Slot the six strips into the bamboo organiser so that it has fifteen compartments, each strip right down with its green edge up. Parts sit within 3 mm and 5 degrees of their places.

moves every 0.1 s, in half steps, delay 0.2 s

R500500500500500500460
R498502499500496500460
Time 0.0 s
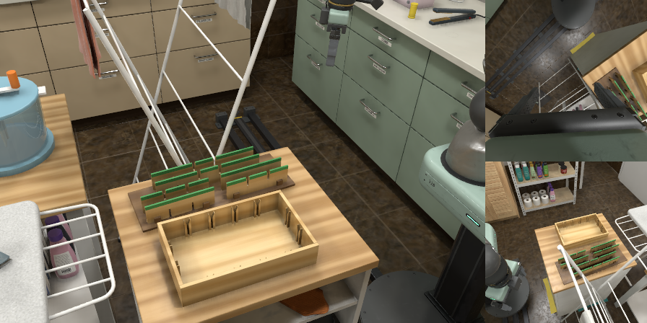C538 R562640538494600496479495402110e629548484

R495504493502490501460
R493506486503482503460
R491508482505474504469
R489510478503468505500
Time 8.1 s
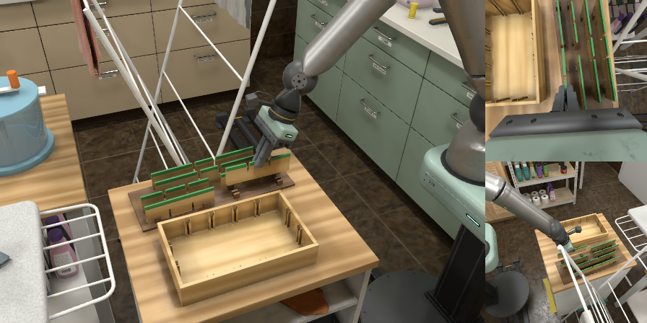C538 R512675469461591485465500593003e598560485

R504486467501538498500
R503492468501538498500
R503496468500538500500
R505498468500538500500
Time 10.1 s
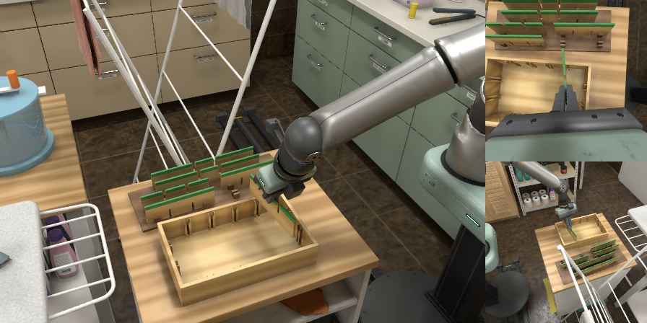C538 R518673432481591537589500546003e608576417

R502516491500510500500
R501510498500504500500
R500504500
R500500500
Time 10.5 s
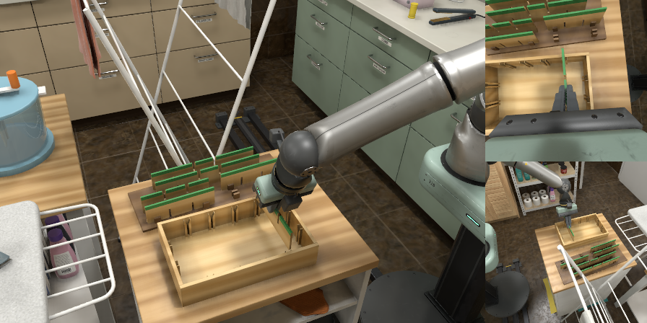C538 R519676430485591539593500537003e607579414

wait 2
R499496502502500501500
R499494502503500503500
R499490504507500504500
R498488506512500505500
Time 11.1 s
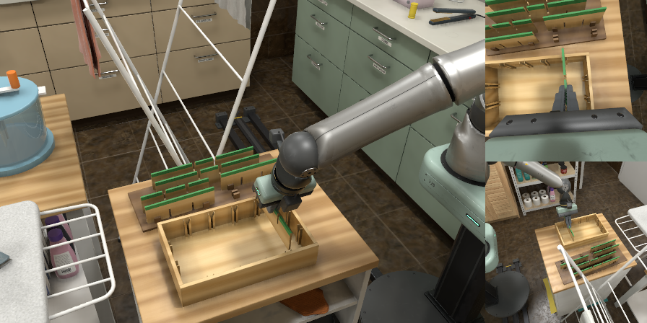C538 R519675430484590540593500537003e607579414

R497490503510500503500
R499494502506500502500
R499498502
hold
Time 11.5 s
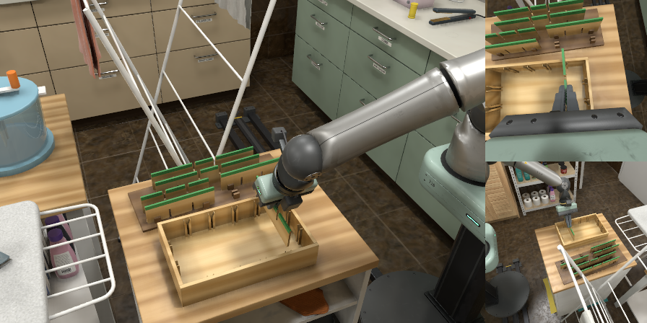C538 R518673431482587546593500537003e609581411

hold
R502506501
R502510501
R500514500
R500518500
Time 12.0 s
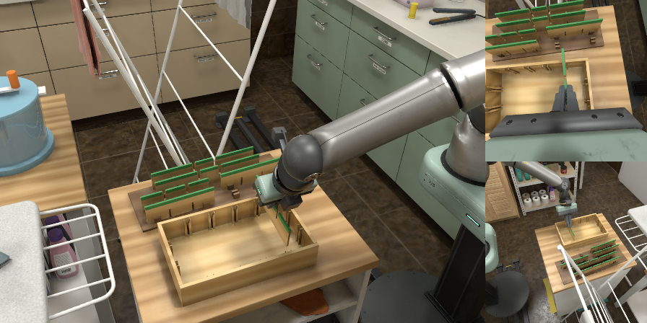C538 R518674431481587546593500537003e609581411

R500524500
R500528500
R500532500
R500538503
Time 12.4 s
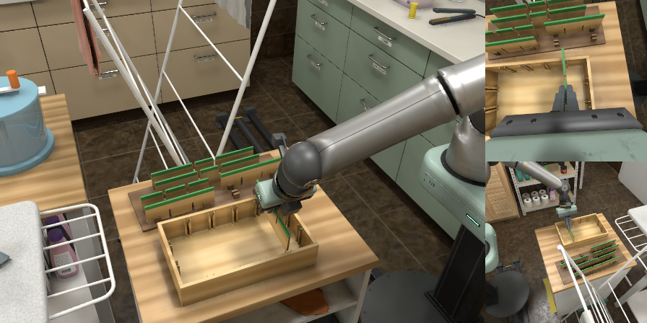C538 R518677431481587546593500537003e608583410

R498540506
R499536504
R499544504
R499542504
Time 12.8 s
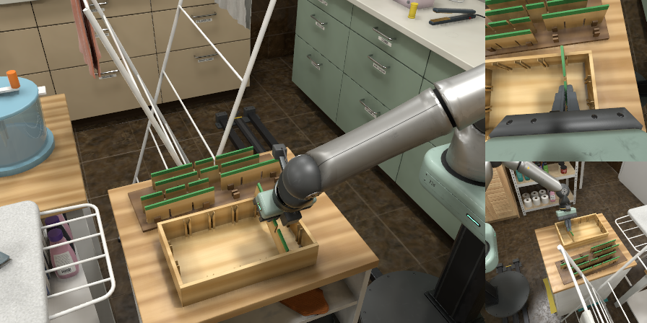C538 R518683430481587546593501537004e607586408

R499534504
hold
hold
R499524504
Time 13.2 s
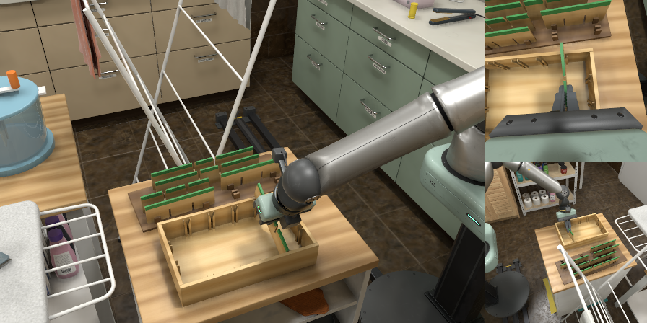C538 R518685431481587546593501537003e606587408

R499510504
R499488504
R499464504
R500446503
R500448500
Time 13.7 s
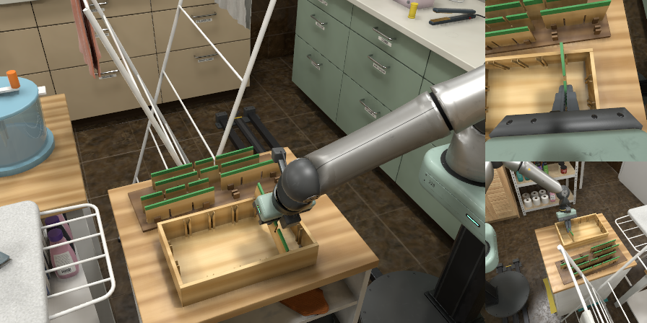C538 R518683431482587546593500537003e607585409

R498462499
R500478500
R500490500
hold
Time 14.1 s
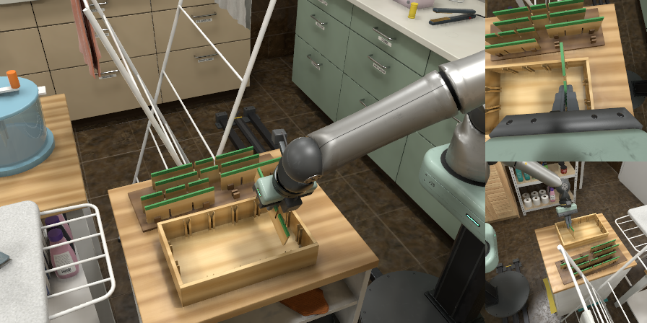C538 R518674431481587546593500537003e609581411

hold
hold
R501508498500498500500
R501516498
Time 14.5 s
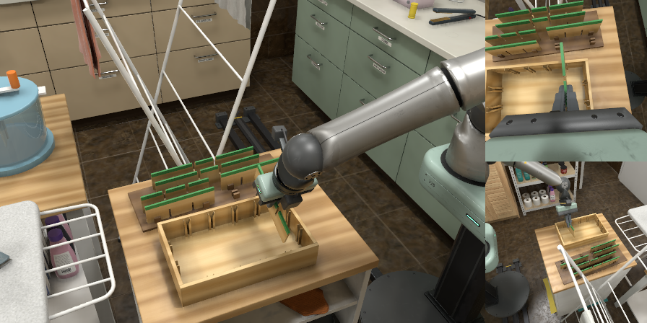C538 R518673431482587546593500537003e609580412

R501518498
R500518500
R500522500
R500528500
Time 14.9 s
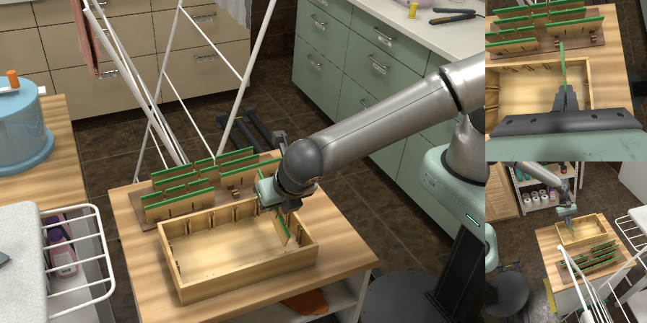C538 R518676431481587546593500538003e609582411

R500534500
R499534502
R499534502
R500532500
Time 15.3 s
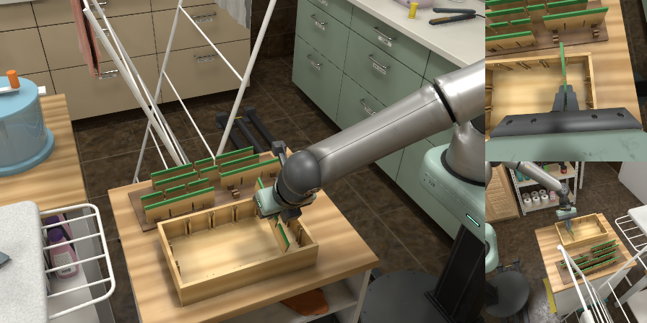C538 R518682431481587546593500538003e607584409

R501526498
R501534498
R501536498
hold
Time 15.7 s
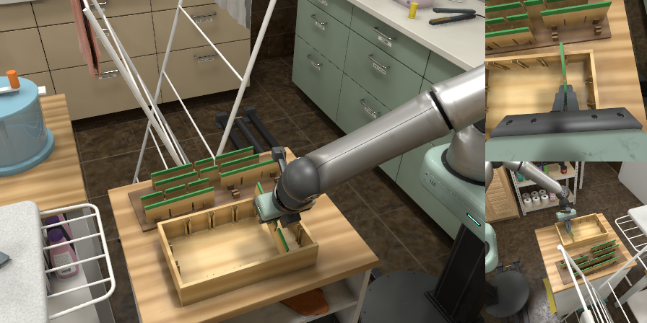C538 R518685431481587546593501538003e606586408

hold
R500526500
R500512500
R500490500
R500466500
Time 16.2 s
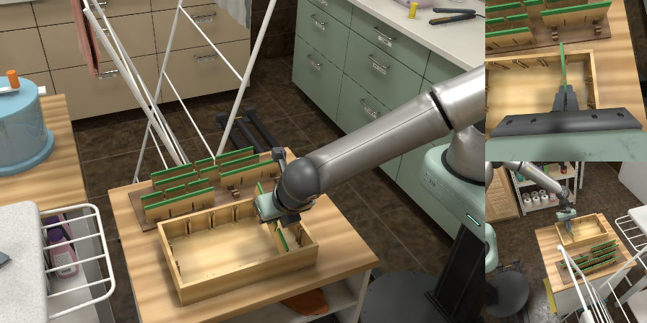C538 R518685431481587546593500538003e606587408

R500446500
R500448500
R500462500
R500478500
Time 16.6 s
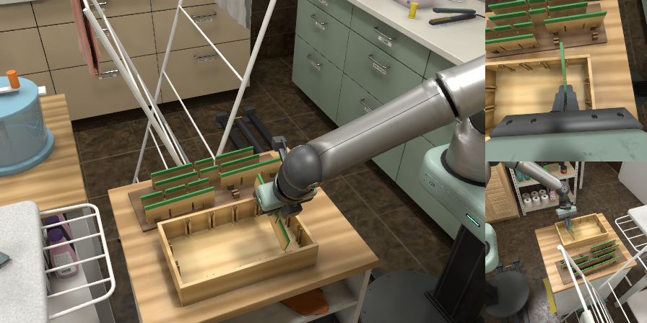C538 R518677431481587545592500538003e608583410

R500490500
hold
hold
hold
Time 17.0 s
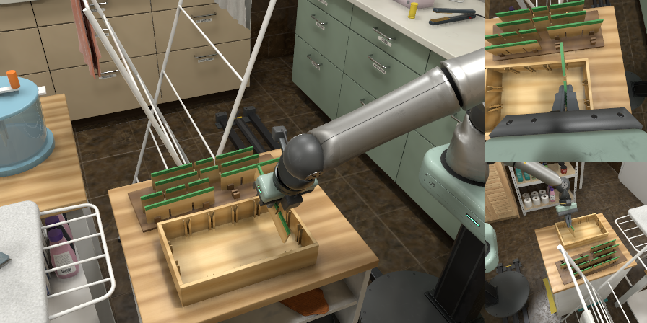C538 R518673431481587546593500538003e609580412

R501508498
R501514498500498500500
R500518500
R500518500
R498522499
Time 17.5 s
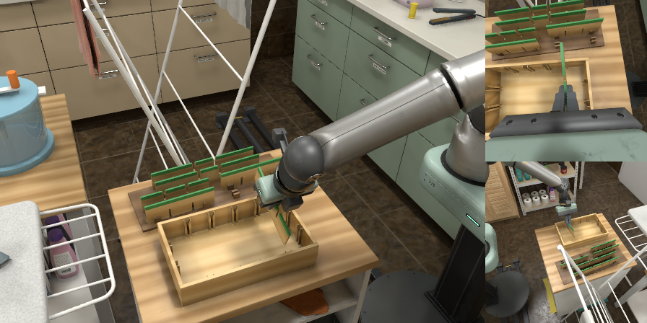C538 R518675431481587546592500539003e609581411

R498528499
R500532500
R500534500
R500534500
